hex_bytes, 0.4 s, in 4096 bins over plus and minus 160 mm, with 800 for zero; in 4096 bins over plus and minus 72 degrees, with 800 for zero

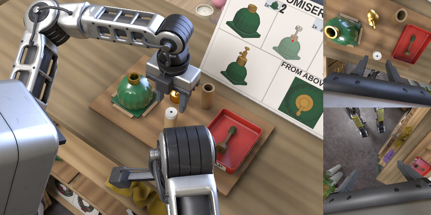R 34 622 253, 0 100 0, -16 0 99, 110. L 32 738 589, 0 100 -1, 85 0 -52, 50. Camera 883, 1 79 61, 100 -1 0

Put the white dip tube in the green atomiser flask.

8008018008008008000008057F385C8008008008AB
